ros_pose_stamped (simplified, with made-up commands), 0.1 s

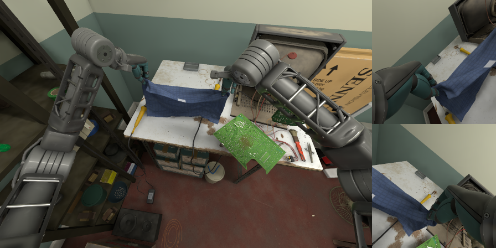R 651 -85 972, 10 -1 -99, 99 3 10, 0, tips 21 39 125, 21 53 126, 5 45 124, -13 47 122. L 668 246 972, 12 0 -99, -95 29 -11, 0, tips 15 -40 125, 22 -53 126, 5 -48 124, -13 -47 121. Base. Head 8 55. Camera 231 10 1322, 57 8 -82, 14 -99 0
right_pose: {position: {x: 0.6511, y: -0.0846, z: 0.9716}, orientation: {x: 0.697, y: 0.715, z: 0.031, w: 0.040}}
right_gripper: {position: 0.0000}
right_thumb: {thumb_x: 0.0215, thumb_y: 0.0386, thumb_z: 0.1249}
right_index: {index_x: 0.0214, index_y: 0.0528, index_z: 0.1264}
right_middle: {middle_x: 0.0046, middle_y: 0.0446, middle_z: 0.1236}
right_ring: {ring_x: -0.0129, ring_y: 0.0468, ring_z: 0.1220}
left_pose: {position: {x: 0.6679, y: 0.2464, z: 0.9721}, orientation: {x: -0.596, y: 0.801, z: -0.035, w: 0.047}}
left_gripper: {position: 0.0000}
left_thumb: {thumb_x: 0.0150, thumb_y: -0.0404, thumb_z: 0.1246}
left_index: {index_x: 0.0216, index_y: -0.0529, index_z: 0.1264}
left_middle: {middle_x: 0.0053, middle_y: -0.0482, middle_z: 0.1241}
left_ring: {ring_x: -0.0127, ring_y: -0.0472, ring_z: 0.1215}
base: {forward: 0.0000, left: 0.0000, turn_left: 0.000}
head: {pan: 0.140, tilt: 0.960}

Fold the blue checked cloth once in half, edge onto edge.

right_pose: {position: {x: 0.6307, y: -0.0866, z: 1.0077}, orientation: {x: 0.697, y: 0.714, z: 0.042, w: 0.054}}
right_thumb: {thumb_x: 0.0222, thumb_y: 0.0841, thumb_z: 0.0958}
right_index: {index_x: 0.0175, index_y: 0.0214, index_z: 0.1089}
right_middle: {middle_x: 0.0052, middle_y: 0.0352, middle_z: 0.1177}
right_ring: {ring_x: -0.0129, ring_y: 0.0467, ring_z: 0.1220}
left_pose: {position: {x: 0.6465, y: 0.2453, z: 1.0082}, orientation: {x: -0.595, y: 0.800, z: -0.047, w: 0.060}}
left_thumb: {thumb_x: 0.0216, thumb_y: -0.0852, thumb_z: 0.0961}
left_index: {index_x: 0.0181, index_y: -0.0230, index_z: 0.1101}
left_middle: {middle_x: 0.0047, middle_y: -0.0376, middle_z: 0.1171}
left_ring: {ring_x: -0.0127, ring_y: -0.0478, ring_z: 0.1214}
base: {forward: 0.0000, left: -0.0001, turn_left: 0.000}
head: {pan: 0.141, tilt: 0.960}
